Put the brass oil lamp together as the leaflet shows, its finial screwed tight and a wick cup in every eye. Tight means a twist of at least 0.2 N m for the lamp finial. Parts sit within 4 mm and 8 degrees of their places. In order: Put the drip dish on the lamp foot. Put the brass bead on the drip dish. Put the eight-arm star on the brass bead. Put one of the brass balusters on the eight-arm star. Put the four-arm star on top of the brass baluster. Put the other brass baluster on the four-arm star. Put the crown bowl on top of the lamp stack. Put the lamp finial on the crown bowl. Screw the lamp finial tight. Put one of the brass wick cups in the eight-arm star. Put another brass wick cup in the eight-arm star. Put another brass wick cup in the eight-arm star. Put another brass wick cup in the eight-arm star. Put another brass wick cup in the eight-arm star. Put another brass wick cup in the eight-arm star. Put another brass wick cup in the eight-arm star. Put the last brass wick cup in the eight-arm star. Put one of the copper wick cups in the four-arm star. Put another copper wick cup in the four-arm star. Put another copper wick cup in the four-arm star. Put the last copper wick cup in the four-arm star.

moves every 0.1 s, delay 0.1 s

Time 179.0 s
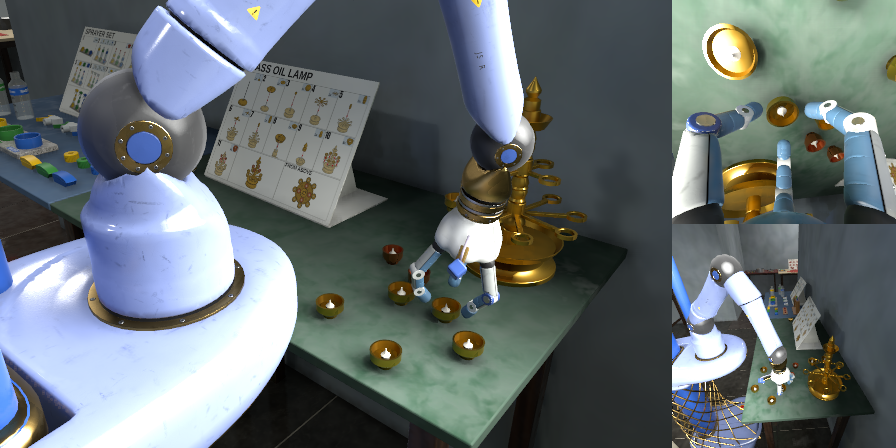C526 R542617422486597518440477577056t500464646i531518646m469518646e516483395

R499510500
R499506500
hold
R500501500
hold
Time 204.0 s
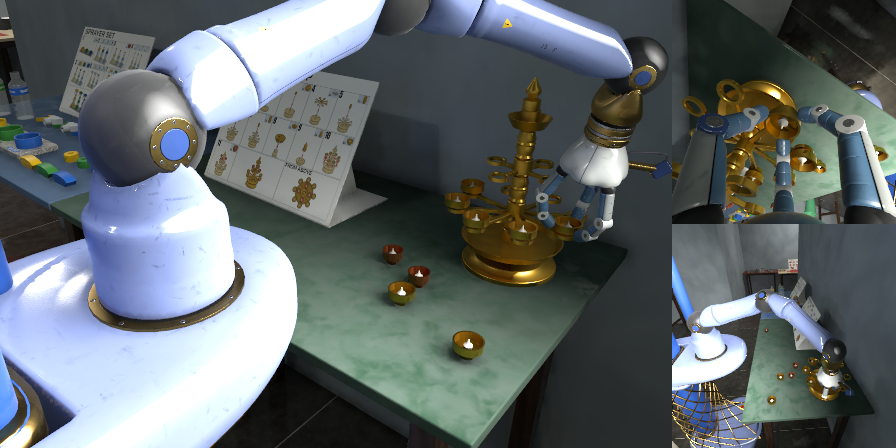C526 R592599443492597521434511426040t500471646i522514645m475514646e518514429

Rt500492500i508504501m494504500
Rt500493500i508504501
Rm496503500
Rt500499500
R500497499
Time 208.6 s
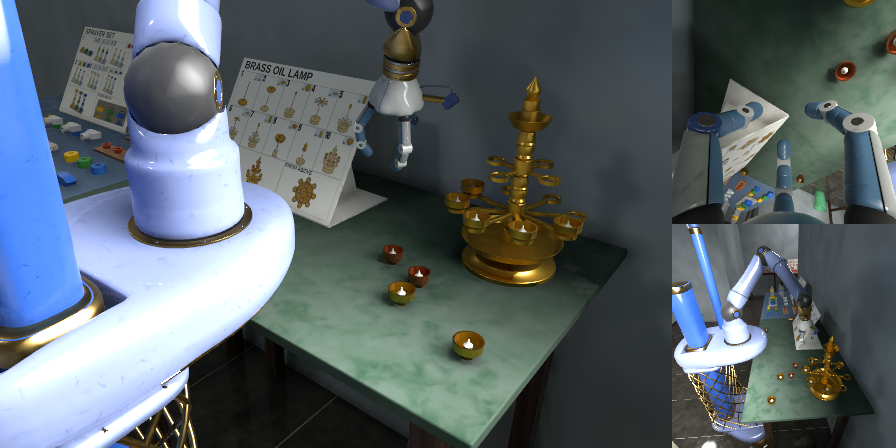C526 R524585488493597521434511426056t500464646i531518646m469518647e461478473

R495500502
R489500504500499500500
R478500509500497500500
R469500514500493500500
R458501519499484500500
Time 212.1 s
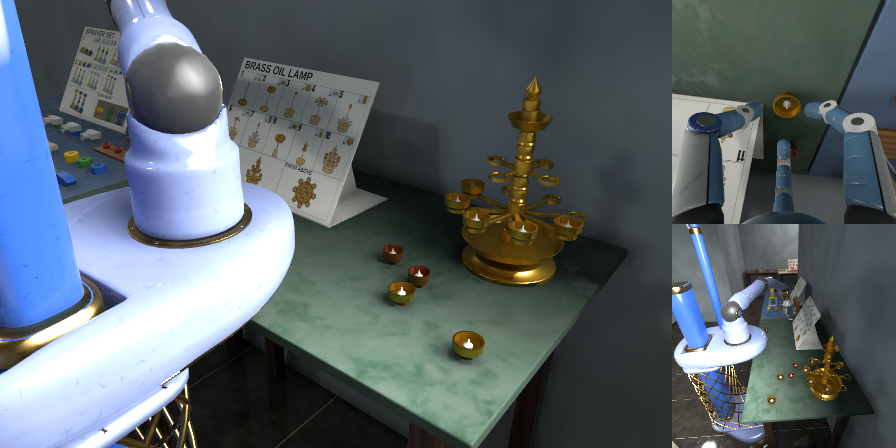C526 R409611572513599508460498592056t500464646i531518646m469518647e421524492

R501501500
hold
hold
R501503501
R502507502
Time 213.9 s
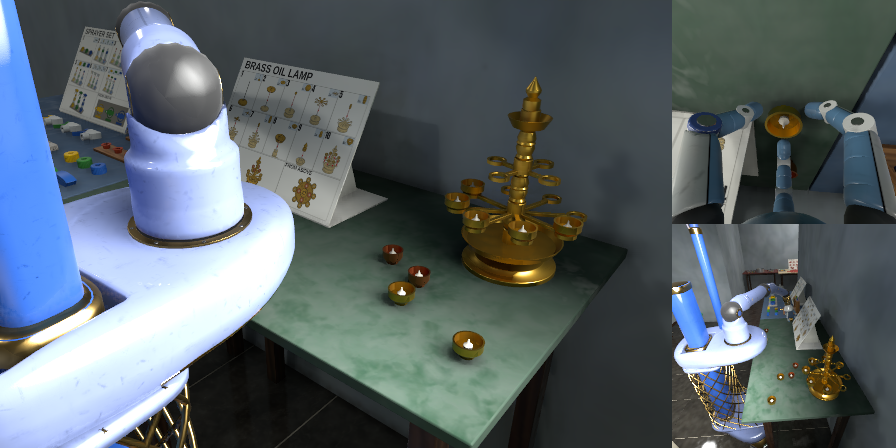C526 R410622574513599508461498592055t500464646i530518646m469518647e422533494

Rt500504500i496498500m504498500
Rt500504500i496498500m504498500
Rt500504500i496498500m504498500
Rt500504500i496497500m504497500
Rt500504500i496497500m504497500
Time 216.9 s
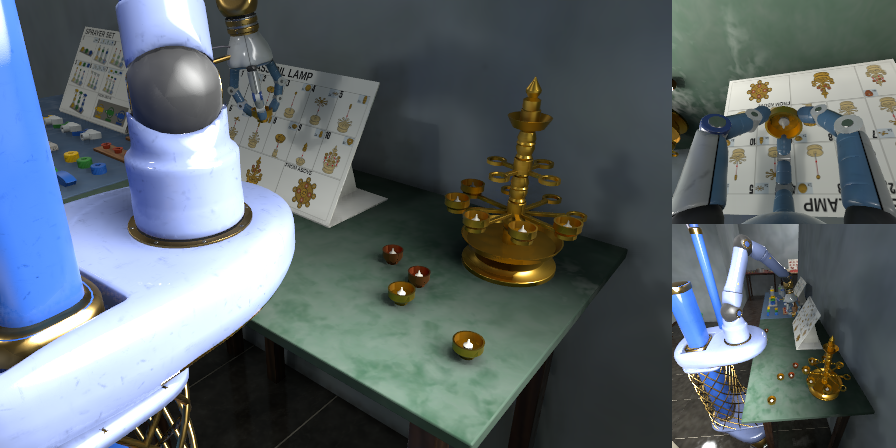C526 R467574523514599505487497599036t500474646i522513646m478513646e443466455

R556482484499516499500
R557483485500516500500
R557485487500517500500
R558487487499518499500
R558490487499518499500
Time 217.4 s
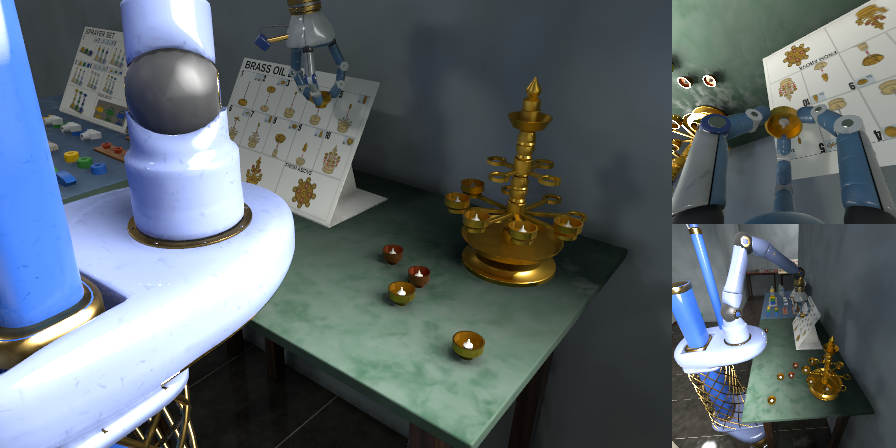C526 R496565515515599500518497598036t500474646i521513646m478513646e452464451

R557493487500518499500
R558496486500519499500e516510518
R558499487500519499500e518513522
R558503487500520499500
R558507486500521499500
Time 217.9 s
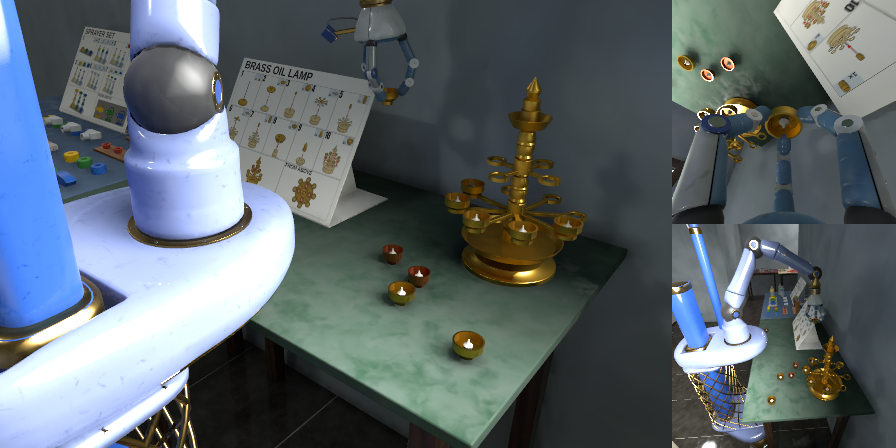C526 R527563508514599494551498586036t500474646i521513646m478513646e461468460

R557512486501521499500
R555516486501521499500
R553520485500521499500
R552524484500522499500
R549529484501520499500
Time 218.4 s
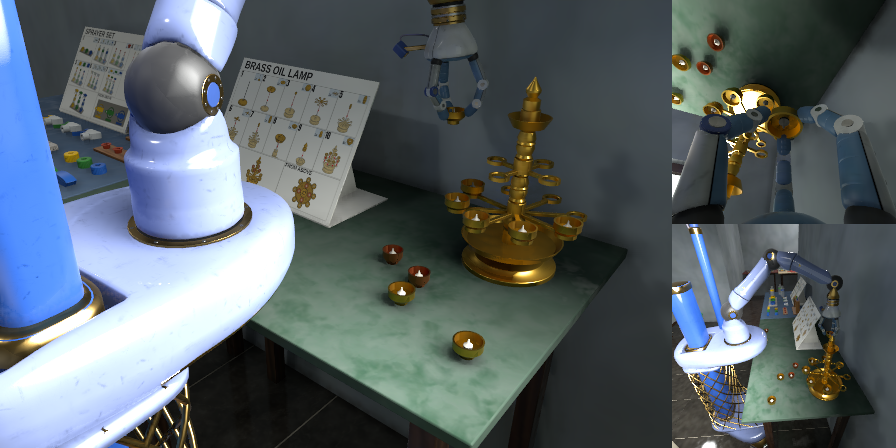C526 R557571500511599488580498560036t500474646i521513646m478513646e479481471

R545532483501518499500
R538532484501513499500
R531530486501508499500
R523526488501504499500e519522501
R515522490500502499500i484490493
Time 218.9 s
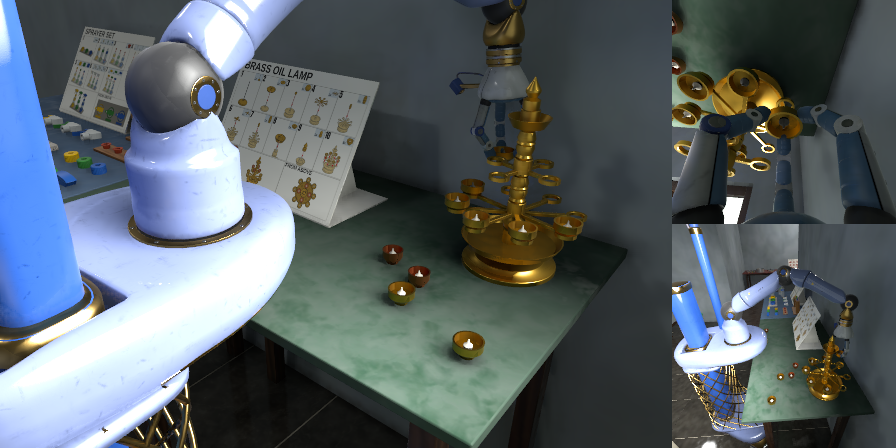C526 R578587491507599486593498537036t500474646i521513646m478513646e499498474

R507515493
R502509495
R500504497
hold
hold
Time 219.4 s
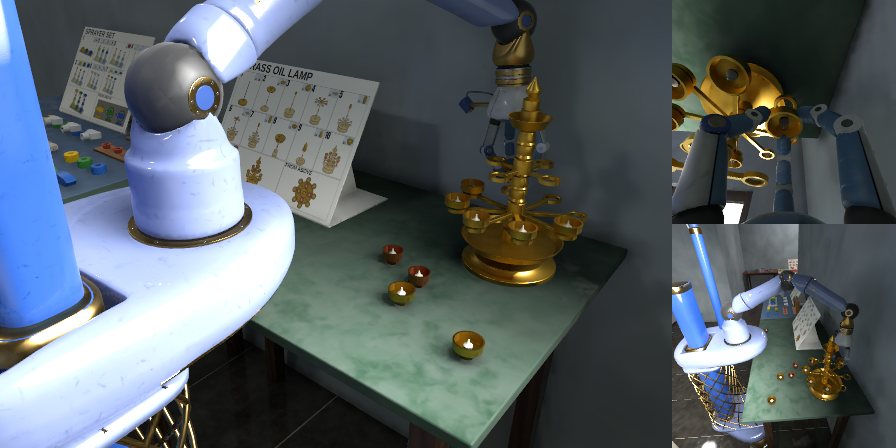C526 R581593488508599486593497536036t500474646i522513646m478513646e503503474

hold
R499501501
R498503501
R498506501
R499508501
R500509501
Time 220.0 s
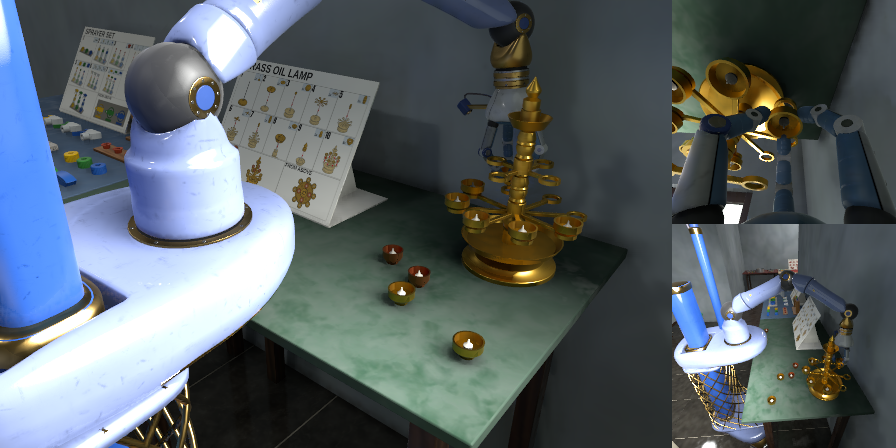C526 R580595488508599486593497536036t500474646i522513646m478513646e502504475

R500508500
R500506500
R499505500
R499503501
hold
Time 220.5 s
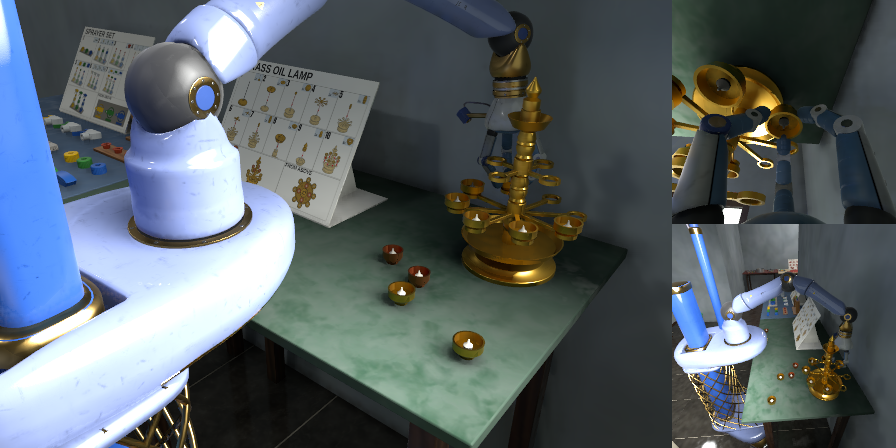C526 R581598488508599486593497536036t500474646i521513646m477513646e503505475

hold
Rt500508497i492494496m509494496
Rt500501500i500500501m501500500
Rt500499500i501500500m499500500
Rt500498500i502501500m499500500
Rt500498500m499500500
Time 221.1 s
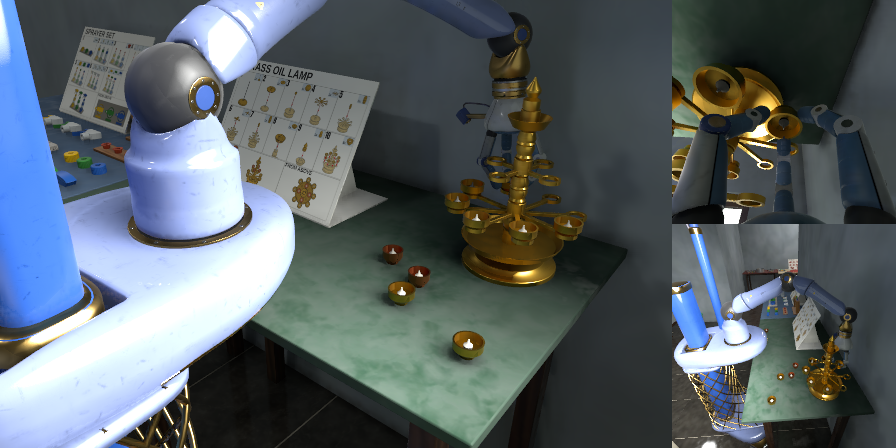C526 R580599489508599486593497536039t500473646i522514647m475514647e503505475

Rt500497500i503501500m499501500
Rt500493500i507504500m495504499
Rt500493500i507504500m494504499
Ri506503500
Rm498501500
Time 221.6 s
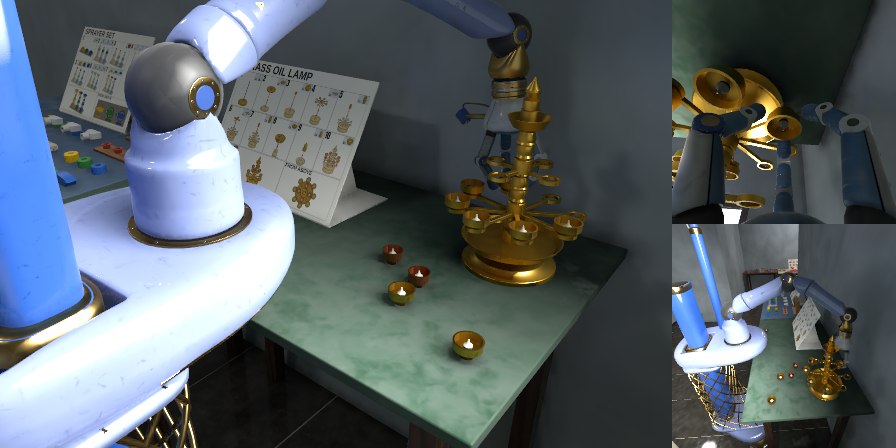C526 R580599489508599486593497536051t500466646i528517646m471517646e503506475

R500497500
R500492500
R498483502
R494472505
R486465507
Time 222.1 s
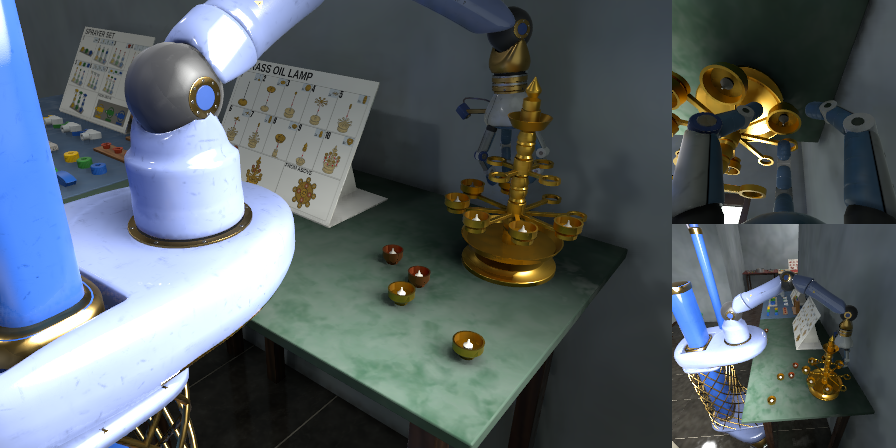C526 R580595489508599486593497536056t500464646i531518646m468518646e502504475

R476463509500502501500
R466468507501503501500
R459477500501503502500
R457488486501505503500
R459497472502507504500e473471487
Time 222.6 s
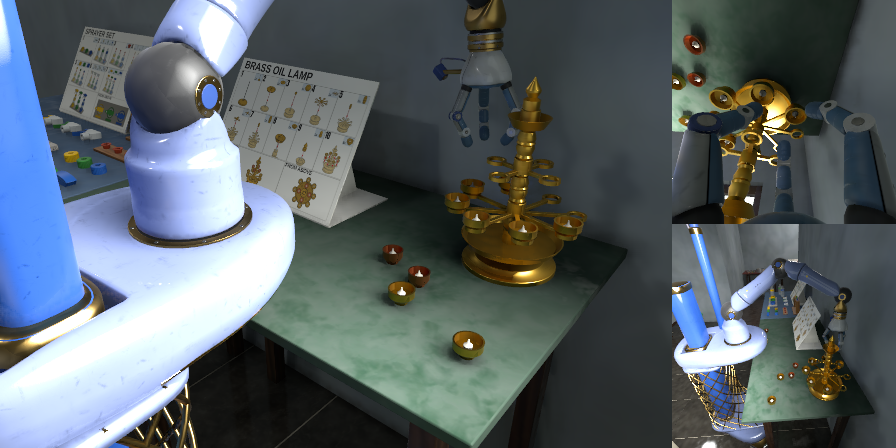C526 R566579492507599488594497533056t500464646i531518646m469518646e489489473

R464504460503509505500e481474483
R472509451503511506500e491478479
R480512445504512506500e501483477
R486513443504512506500
R489514442505513506500
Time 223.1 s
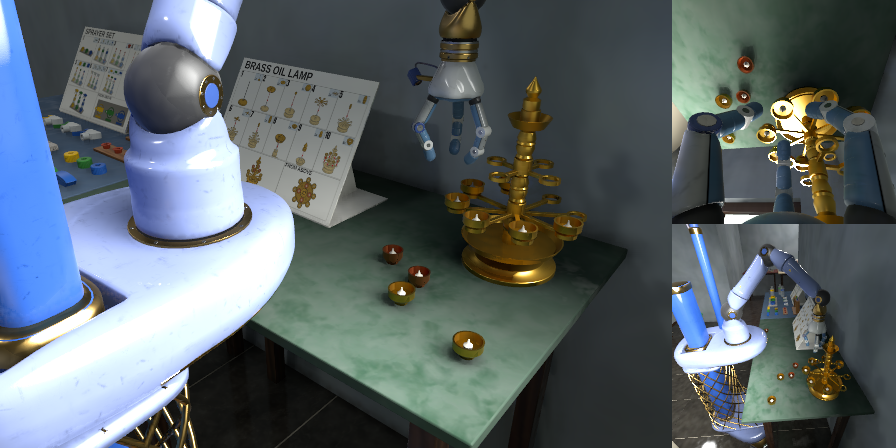C526 R548581471498600494599503517056t500464646i531518646m469518646e481476463

R493514441505513506500
R497515441505513505500
R499515442506514505500
R500516442506514504500
R501517441506514504500
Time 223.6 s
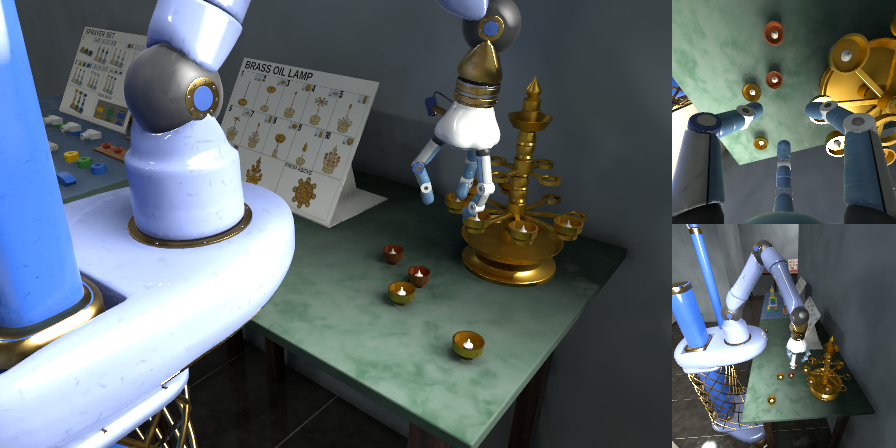C526 R545589440488599506599512493056t500464646i531518646m469518646e492473450

R501519442507514504500e535514475
R503520444507514503500
R503522449506512502500
R503524456504509501500
R502524467502506501500
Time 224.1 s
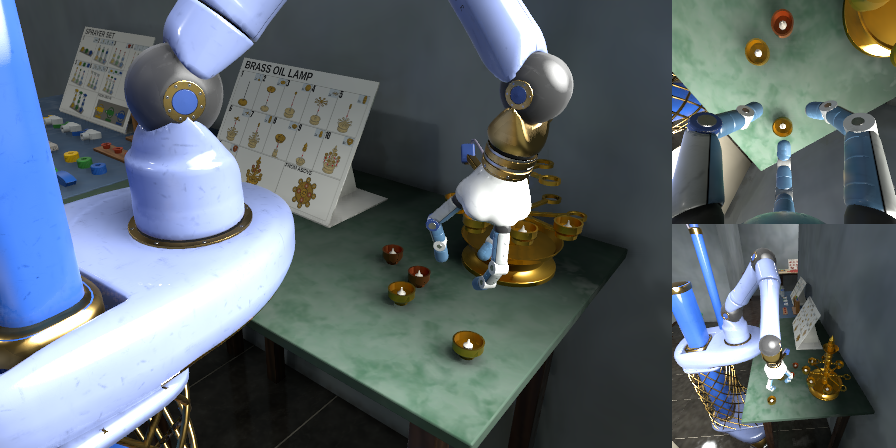C526 R546599411485596522593521471056t500464646i531518646m469518646e511481435

R501523479501503500500
R500520489
R500514496
R500507500
R499503501
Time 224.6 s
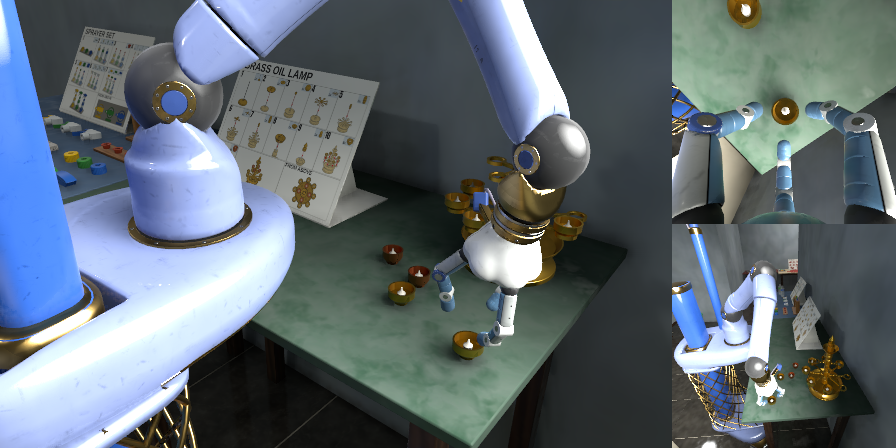C526 R546610401486596526591522466056t500464646i531518646m469518646e520489427

hold
hold
hold
R500503499
R499508499
R499514500
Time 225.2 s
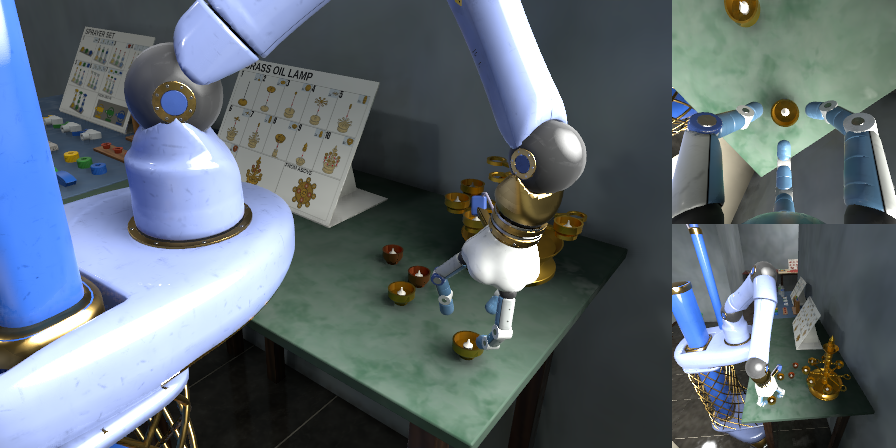C526 R546611401486596525591522466056t500464646i531518646m469518646e521490427

R499518501
R499518501
R499515501
R499511501
R499506501
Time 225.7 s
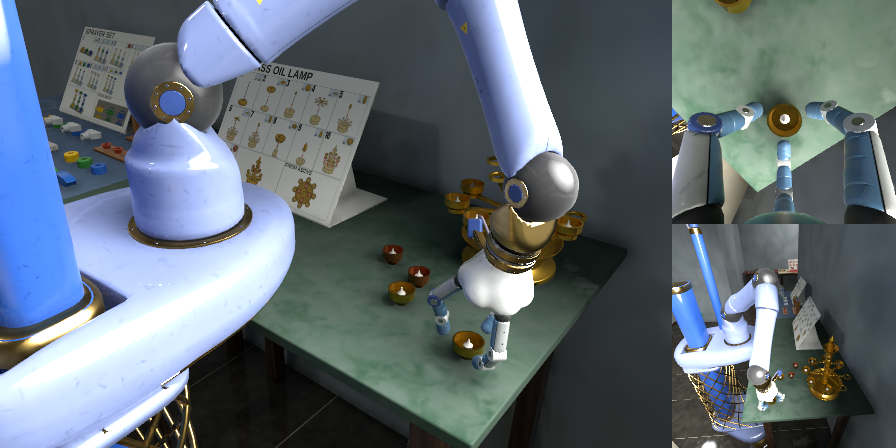C526 R545620401486596525591522466056t500464646i531518646m469518646e525495425

R499503500
R500501500
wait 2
Rt500502500i498499500m502499500
Rt500505500i496497500m503498500
Rm503498500
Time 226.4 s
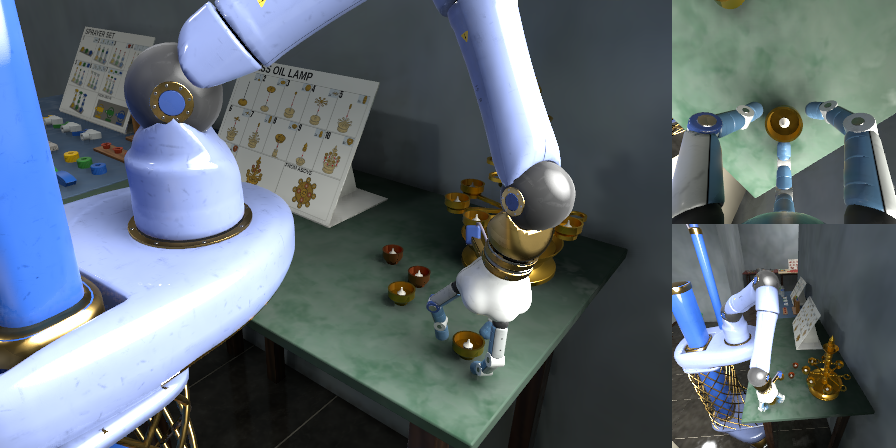C526 R545622401486596525591522466056t500465646i531518646m469518646e525496425

Rt500504500i496498500m503498500
Rt500504500i496498500m503498500
Rt500504500i496498500m503498500
Rt500504500i496498500m503498500
Rt500504500i496498500m503498500
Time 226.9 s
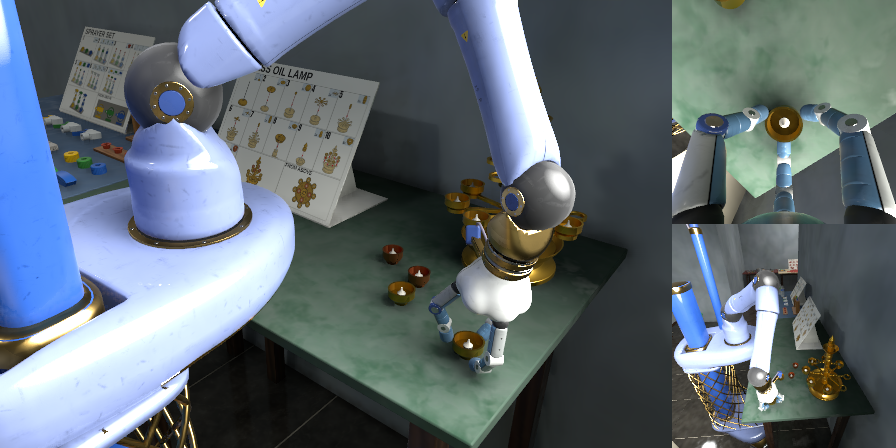C526 R545622401486596525591522466043t500472646i525515646m473515646e525496425

Rt500499500i499499500m503498500
Rt500502499i497498499
Rt500508497i490494496m510495497
Rt500515494i483490492m516492493
R500499500t500511496i487492494m512493494
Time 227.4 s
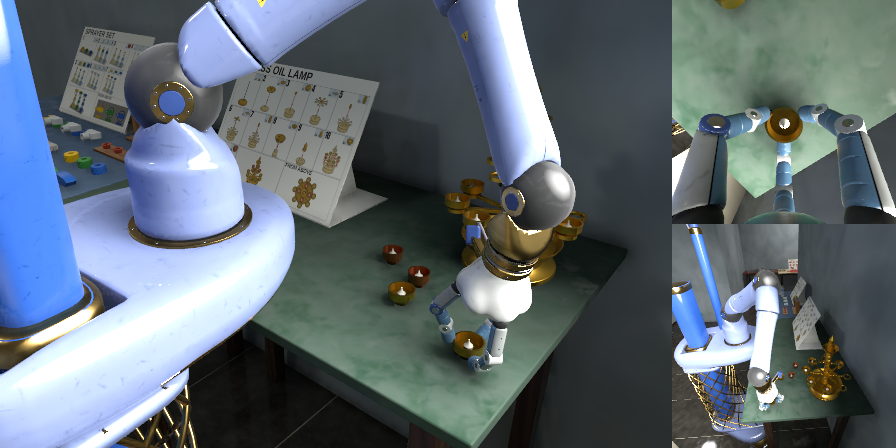C526 R545622401486596525591522466038t500474646i523513646m476514646e525496425

R500494500m512493495
R500487501t500509497
R503477503e491488508
R510468507501501500500e488485511
R522464515t500510496i487492494m513493494
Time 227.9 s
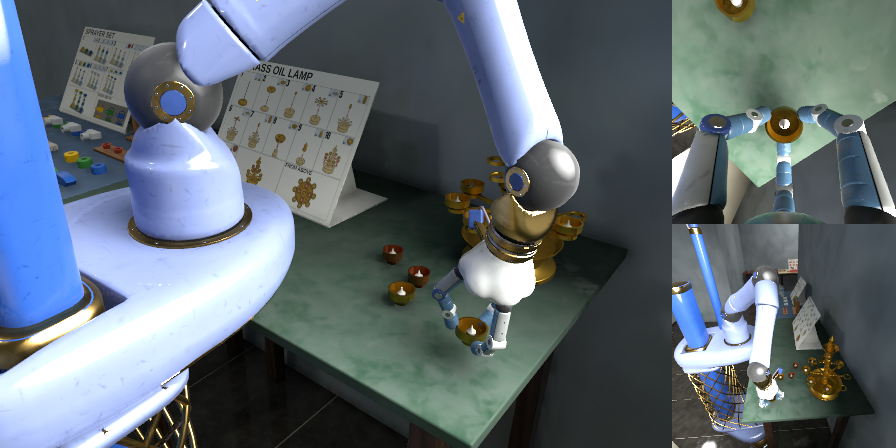C526 R546615402487596525591522466037t500475646i522513646m476513646e523493427

R533464522500501501500t500512495i485491493m515492493
R541467527500502501500t500513495i483490492m517491492
R545471528500503500500t500514494i482490491m517490492
R547475529500503500500t500514495
R547477531500502500500
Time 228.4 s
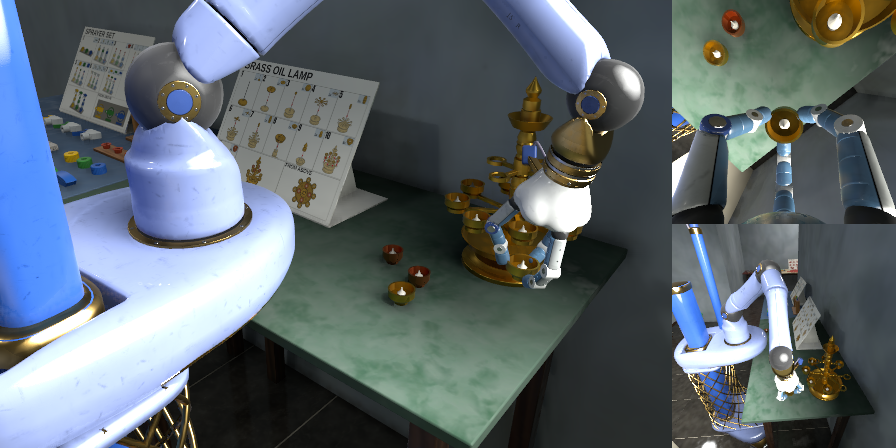C526 R566597415487596526590522463036t500475646i522513646m476513646e518489434

R547479533501502499500
R546480535501503499500
R545483537e513523507
R542486540500502499500e514527507
R539490545501503499500e513529505
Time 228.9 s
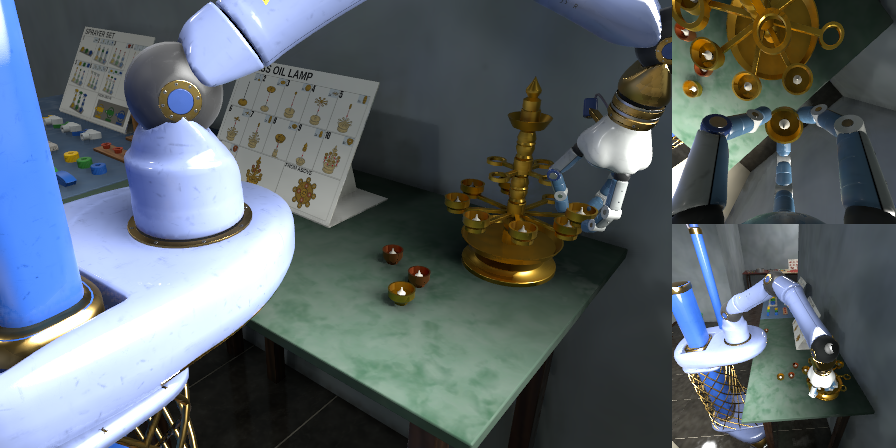C526 R591587433487596526588523459036t500475646i522513646m476513646e524498438

R533494547501503499500
R523502546501502499500
R513510541
R502516530
R495518519
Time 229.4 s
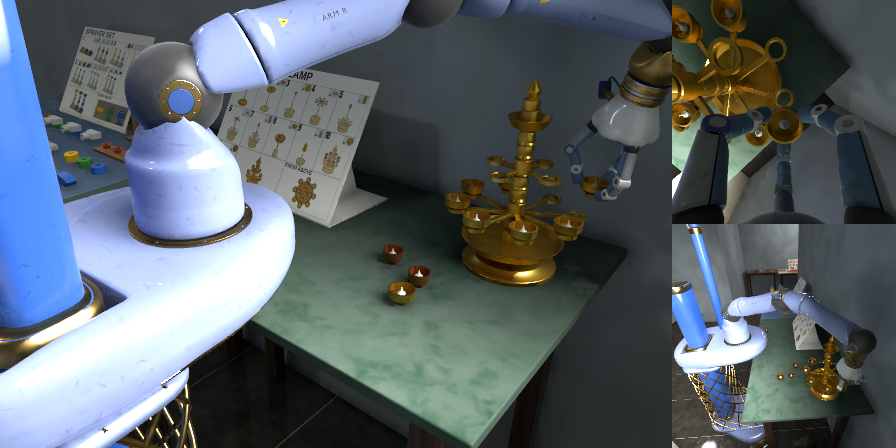C526 R603587456488596526587523456036t500475646i522513646m476513646e530514441

R493515509
R495510503i483489492m518490492
Rt500511496i486491494m515492494
Rt500509496i489492495m512494495
R500500500
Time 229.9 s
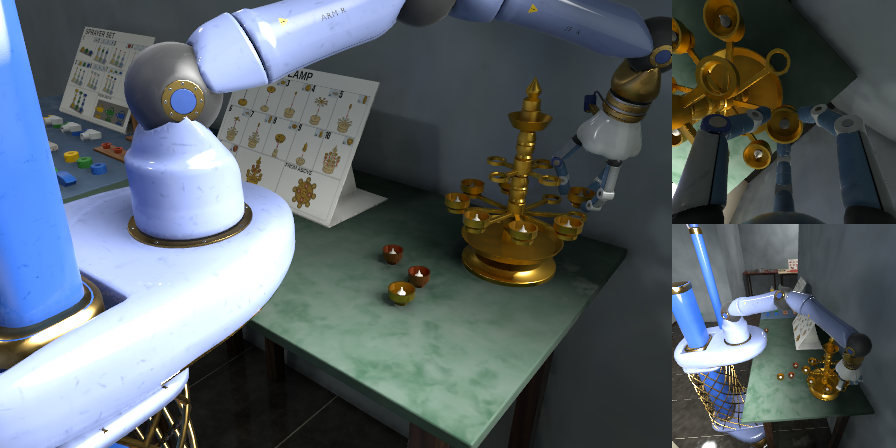C526 R601593459489596527587523456036t500475646i522513646m476513646e529514445

hold
Ri488493495
R500501500
R500503500
R500507499
R500510499
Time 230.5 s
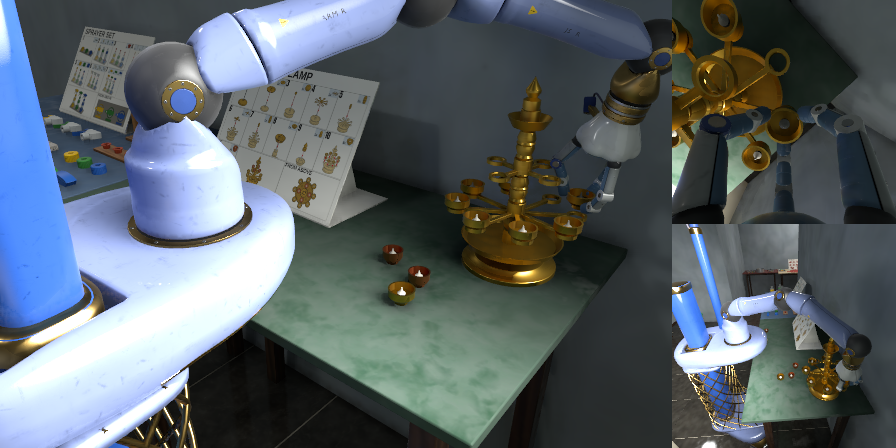C526 R601594460489596527587522456037t500475646i522513646m476514646e529514445

R500511500
R500510500
R500507500
R500504500
hold
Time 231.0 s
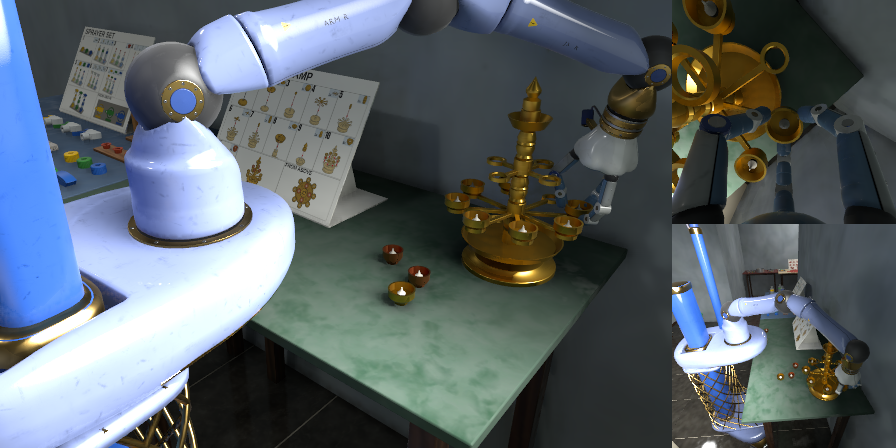C526 R601599459489596527587523456037t500475646i522513646m476514646e530516445

hold
Rt500511496i486492494m514492494
Rt500513495i484491493m515491493
Rt500510497i487493495m512493495
Rt500503499i496498499m504497499
Rt500499500i501500500m499500500
Rt500499500i501501500m499501500
Rt500498500i501501500m498501500
Rt500498500i502501500m498501500
Rt500494500i506503500m495503500
Rt500493500i506504500
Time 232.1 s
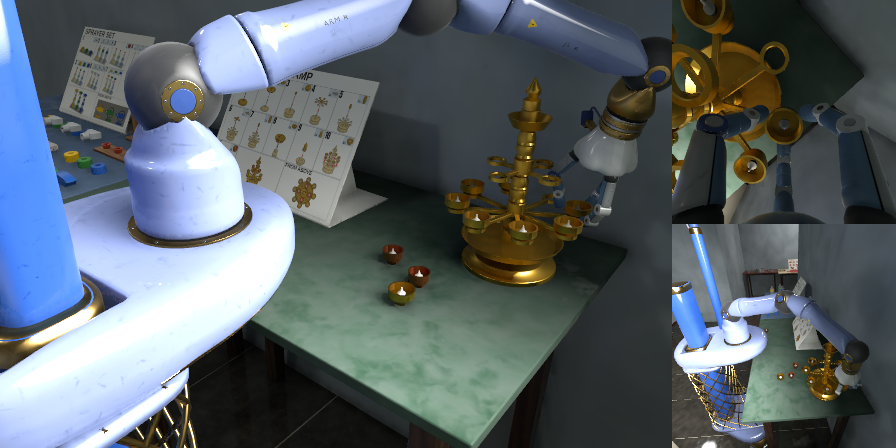C526 R601599460489596527587522456043t500471646i525514646m474515646e530517445

hold
Ri503502500
R500499499m499501500
R500494498t500499500m499501500
R501487496m499501500
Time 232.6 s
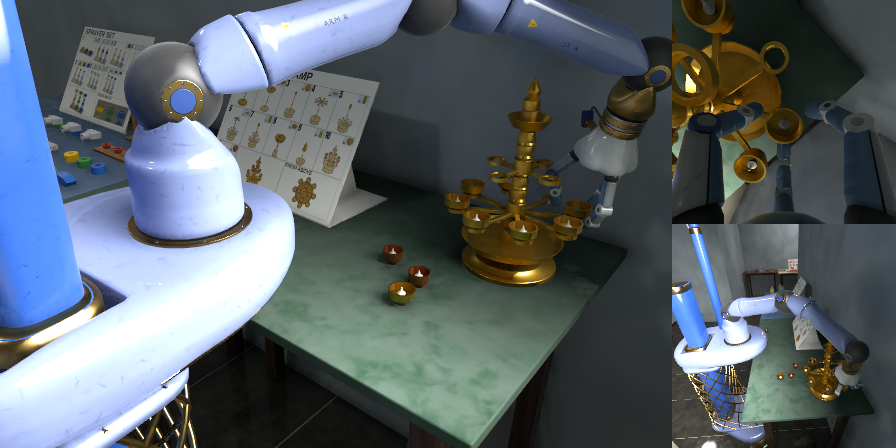C526 R601599459489596527587522456055t500465646i531518646m469517646e530517445

R503476492500501500500m500500501
R504466488
R502461481498503499500
R497462475496505498500
R486471470495507498500e482467506
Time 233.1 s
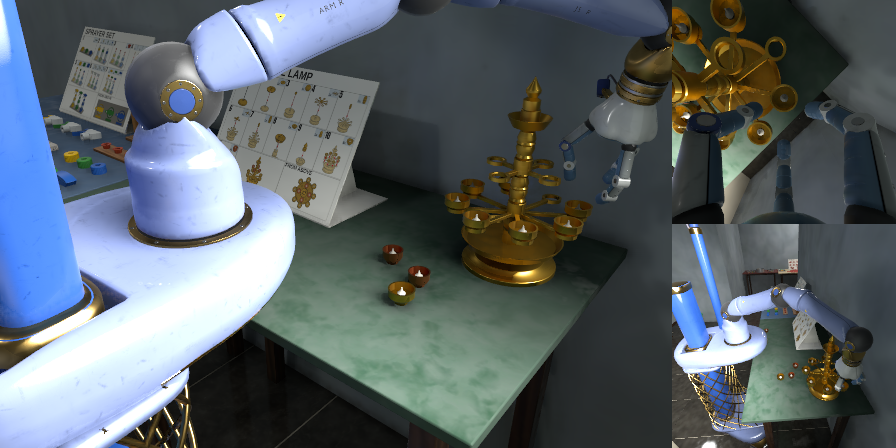C526 R602583452491596526586520453056t500464646i531518646m469518647e528510442

R473482466494509498500e473461513
R459493467492511498500
R449501469490512498500
R443507475489513498500
R441510480489513499500
